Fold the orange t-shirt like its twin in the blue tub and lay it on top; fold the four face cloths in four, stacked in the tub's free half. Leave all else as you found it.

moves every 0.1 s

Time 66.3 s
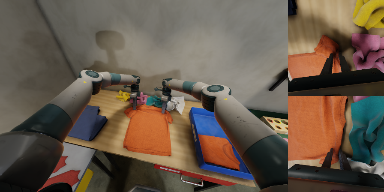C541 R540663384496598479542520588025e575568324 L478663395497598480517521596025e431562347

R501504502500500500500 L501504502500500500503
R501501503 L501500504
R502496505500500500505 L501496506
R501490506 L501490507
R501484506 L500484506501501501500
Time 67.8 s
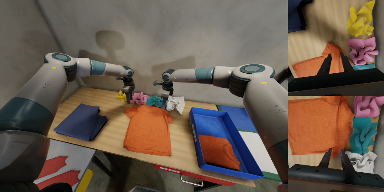C541 R536638376500600497534503594037e593543320 L467640394499600497530503595038e409541343

R490475454502500500500 L480483479503512499500
R492482465502500500500 L485488484502511499500
R496490478 L492493490501508500500
L496496495500504500503
R500498495
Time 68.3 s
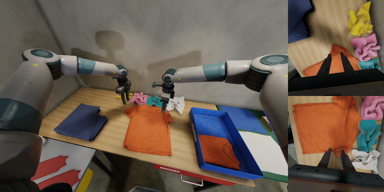C541 R533631363500600500534500594040e599535317 L462636389500600501542499591041e399537339

hold
hold
hold
hold
hold
R497500497500507500500 L500500499500507500500
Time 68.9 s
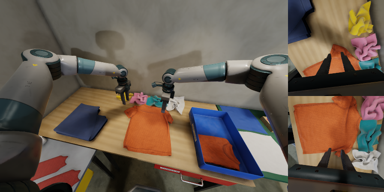C541 R533631363500600500534500594040e599535317 L461636388500600500542500591041e399537339

R493502494500514500500 L500501499500514500500e504502502
R486504489500520500500 L499502499501519500500
R480506484500522500500 L498504499501521500503
R472508478501523500500 L498506498500521500500
R464510473501523500500e475499509 L497508498500521500500
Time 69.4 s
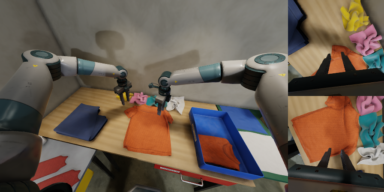C541 R526633358500600500558500581040e595535318 L461637388500600500564500577044e398538339

R458513469500523500500e470499510 L497509498500521501500
R453514465500523500500 L496511499500521500500
R449516462500523500500 L496512498500522500500
R446517460500523500500 L496513498500522500500
R444518459500523501500 L496513498500522500500
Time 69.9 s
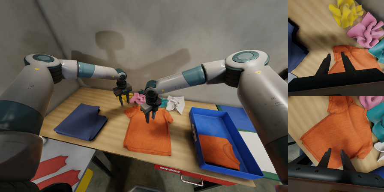C541 R506639345501600500581499559040e581534322 L459642388500600500584500555044e397541339

R443518457500523501500 L497513498500521500503
R443518458500523501500 L496513498500521500500
R444517458500523500500 L496513498501521500500
R445517459500523500500 L496512499501521501500
R448516461500522501500e445512502 L496512498501521501500e502509501
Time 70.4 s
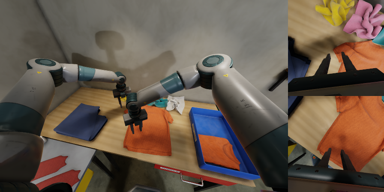C541 R484647329501600500595499531040e560538326 L457648388500600500596500528047e396545339

R452515464500522501500 L497511498500521500500e503508502
R457514467500523501500 L497510499500521500503e503507502
R463512471500523500500 L498509499500522500500
R468509476500523500500e471517498 L498507499500522500500
R476507482501523500500e479517498 L499505498500522500500
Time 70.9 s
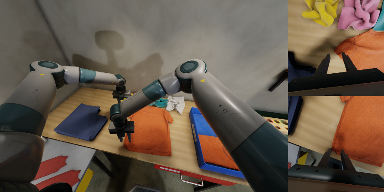C541 R467652318501600500600499500040e542542326 L456652388500600500600500498050e397548339

R484504487501522501500 L499503498500520500500
R492502492500516501500 L500501499500514500500
hold
L501499499
hold
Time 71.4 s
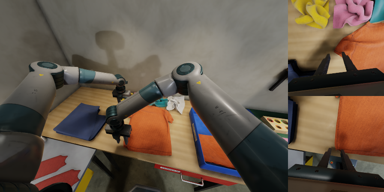C541 R464652315500600500598500483040e538545325 L456652388500600500599500483050e396548339

R500499499
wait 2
R501506499 L501505499
R502514499e500517501 L503513501
R502525500e503532502 L504524502e506511503
R502531501e508545502 L505531504
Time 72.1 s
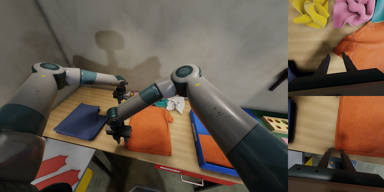C541 R464656315500600500599500483040e539549326 L457656389500600500599500483050e398550340

R502531501e507544500 L505531504
R503527500e503536499 L505527503
R502516500501500500500 L503515502
L502508499
hold
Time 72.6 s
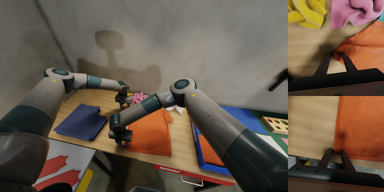C541 R465667316500600500599500483040e540562325 L458667390500600500599500483050e401557341

hold
hold
R502501499500500500490 L501499499501501500486
R503501498500500500480 L501499499501501500474
R504501498 L501499499
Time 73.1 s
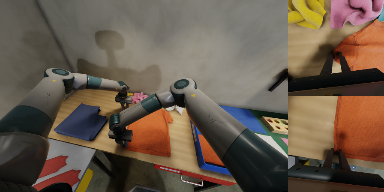C541 R465667316501600500599499483020e540562326 L458667390500600501598500482024e401557341

R505501498500500501490 L502499499500500501490
R507501498 L502499499500500501490
R507501498500500500495 L503499499500500501493
R507501498500500500495 L502499499500500500493
R506501498 L502499499500500500495
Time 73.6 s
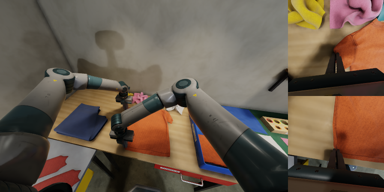C541 R467667316500600500599500483004e542561326 L459667390500600501598500482004e402557342

hold
hold
hold
hold
R502499499501500501500 L502495499500500501500
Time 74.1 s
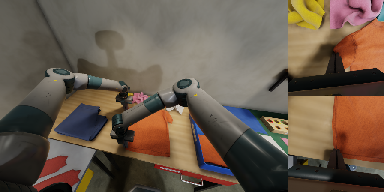C541 R467667315500600500599500483004e543561326 L459667390500600500598500482004e402557342

R502497499501500503500 L504490498501500502500
R502494498501500505500 L508482498501500503500
R502490498501500506500 L512474497501500504500
R503487497501500507500 L515468497501499504500
R504485498501500507500 L518465497500500504500
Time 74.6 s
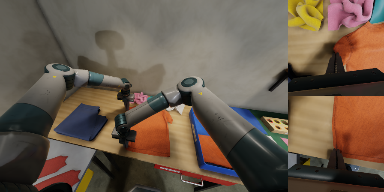C541 R468664315493600502598507483004e547560326 L462659389496600502598505483004e405552342

R504486497501500506500 L519467496500500504500
R504487498501500506500 L521470497500500504500
R505490497501500507500 L522475496501500505500
R506491497501500508500 L523478496501500506500
R508492498501500509500 L526482495501500506500
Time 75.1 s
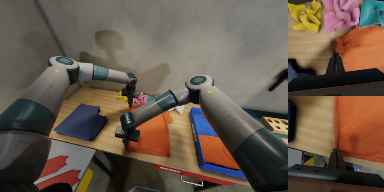C541 R470660314483599503597517483004e556559327 L470648388489599502598511483004e412545344

R509492497501500510500 L529483495501500506500
R510493497501500510500e534501499 L531485494501500505500
R511494496502500510500e533503498 L532486494501500505500e538492506
R511495497502500509500e533504497 L532489494501500505500
R511495497502500509500 L531491495501500506500
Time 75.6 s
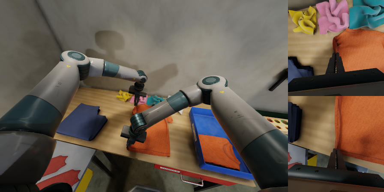C541 R473657314470595505594530484004e568559326 L482642386482598504597518483004e425541346

R510497497501500509500 L530496495501500506500
R510499497501500509500 L529500495501500506500
R509500498502500510500 L528504495501500506500
R509501497502500510500 L527507495501500506500
R509502497502500510500 L526509495502500506500
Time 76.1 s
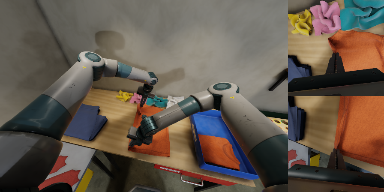C541 R477657313458591507589542484004e581565323 L493644385474596505595526483004e440542347

R509502497502500509500 L526511496502500506500
R508503497501500509500e530518488 L525513496502500506500
R507503498501500509500e529516488 L523514496501500506500
R508505498501500509500e530518486 L522517496501500506500
R508506498502500509500e529519485 L522521496501500506500
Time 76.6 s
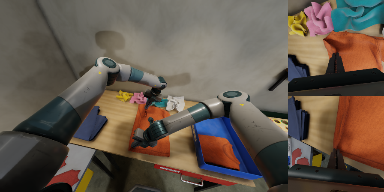C541 R480658313447585509583553485004e593572319 L503649384466594506592535484004e455547346

R508508497502500509500 L522525496502500505500
R508508497502500509500 L520527496502500505500
R506507497501500509500 L515525497502500505500
R504505498501500508500 L511520498501500505500
R502503499 L507512499
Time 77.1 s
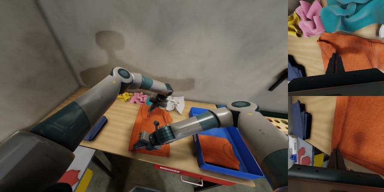C541 R482661312438578510576563487004e603581312 L509659383459591507590541485003e468557343

R500501499501500503500
hold
hold
hold
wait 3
R498500499 L498499499
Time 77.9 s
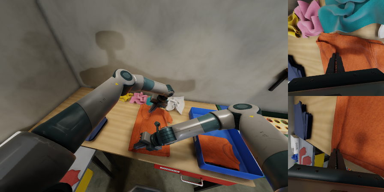C541 R482662312437576511575564487004e605583310 L510660383458591508589542485003e471559342

L497499499
hold
hold
R499499499
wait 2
R502499498 L501499499
R506500498 L503499498
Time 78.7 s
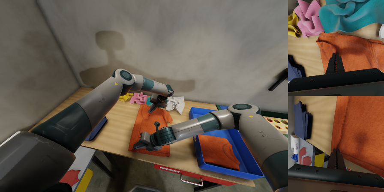C541 R482662312437576511575564487004e605583310 L510660383459591508589542485003e471559343

R512500497e510494496 L507500497
R515500496e513493495 L509501497
R515500496 L509501497
R512500496 L507501497
R508500497
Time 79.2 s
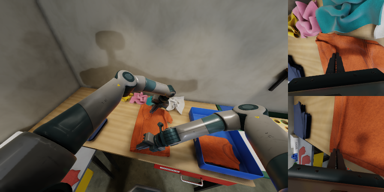C541 R487662311436576511575565487004e609582308 L513661382458591507589542484004e473561342

hold
hold
hold
hold
R500498499500500500510 L501498499500500500509
R502496499500500500522 L502497499500500500522
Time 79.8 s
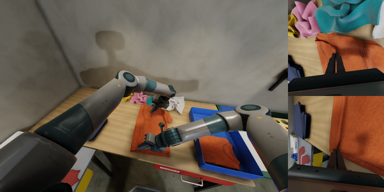C541 R489662310437576511575564487005e611582307 L513661382458591508589542485013e474561341

R505494498 L504496498
R507491498500500499500 L506494498
R511488497500500497500 L510490497500500499500
R514485497499500495504e504473505 L513485497500500497504
R518482496499500493500e504464507 L514481496500500496500
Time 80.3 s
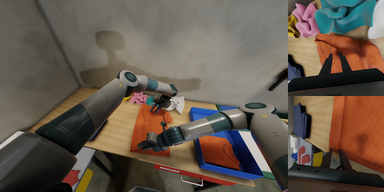C541 R492658310438578511577563487030e613578307 L517659382459591507590542484029e476560341

R521480495499499492500e504458507 L513478496500500495500
R526478495500496490500e502447508 L508477496500498494500
R532478495500492487503 L503476497500495492503
R538476496501489485500 L498476496500493490500
R543475497501487484500e495418503 L493475497500491490500
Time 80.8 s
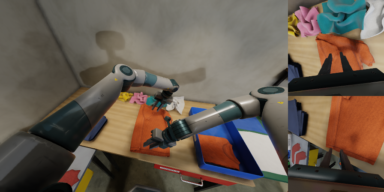C541 R503650308449586507585552492033e614557310 L520650381467594506593533488033e471552343

R549474499501487483500e502425495 L491475495499491490500
R553473500501487483503e510436487 L489475495499491490503
R556473501501487483500e519454480 L488476494499491490500
R556473501501486483500 L488476494500491490500
R554474501501486483500e518464479 L488478494500491490500
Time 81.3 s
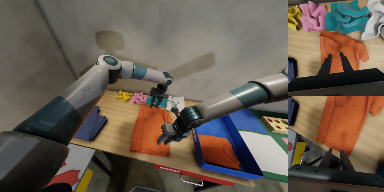C541 R524640309468595502594532509036e619534305 L516641379480598502598520500036e456544346

R551476502501486483503e516473481 L488479494500491490503
R546479502501487483500 L488482495500491490500
R540482502501487483500 L490485496500491490500
R532486502501487483500 L493488497500491490500
R524490502501487484500 L495491497499492490500e474496500
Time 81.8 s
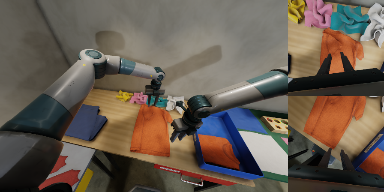C541 R542632310490599500596510526039e622523299 L513634378493600501599506512039e441539347

R514493501501491488500 L497494498499494493500e483500500
Le493500500
hold
R501499499500499499500
hold
